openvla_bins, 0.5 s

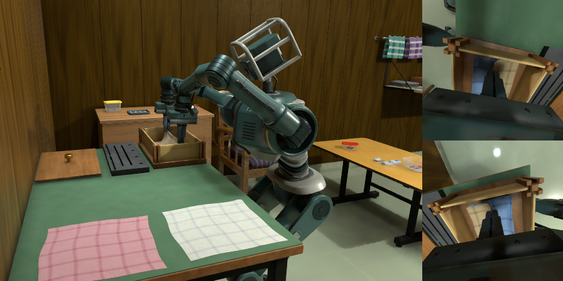R -204 -53 1590, -8 97 23, 93 -1 37, 2. L -122 1 1396, -8 97 23, -93 1 -37, 2. Base. Camera 458, 2 -96 -26

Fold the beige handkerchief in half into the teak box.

141 141 137 126 126 135 0 140 142 137 126 126 133 0 128 128 128
